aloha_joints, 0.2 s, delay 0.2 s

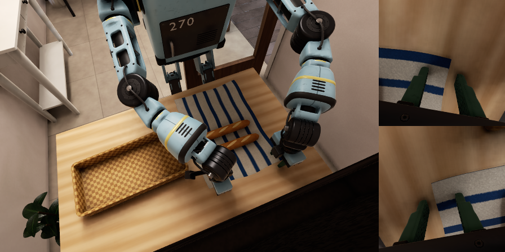R joints 87 7 -73 43 66 -83 -57, 623 -117 21, 0 1 -100, -100 -2 0, 41. L joints 97 10 -100 47 -90 73 -52, 617 126 19, 0 -1 -100, 100 1 0, 41. Torso joints 468. Base. Camera 769 -212 736, -48 10 -87, 32 95 -7
[1.690, 0.182, -1.751, 0.821, -1.566, 1.271, -0.902, 0.37, 1.518, 0.129, -1.274, 0.757, 1.145, -1.456, -0.999, 0.37, 0.468, 0.000, 0.000, 0.000]

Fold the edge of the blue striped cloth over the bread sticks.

[1.673, 0.167, -1.752, 0.786, -1.568, 1.258, -0.920, 0.37, 1.508, 0.114, -1.275, 0.722, 1.138, -1.435, -1.015, 0.37, 0.468, 0.000, 0.000, 0.000]
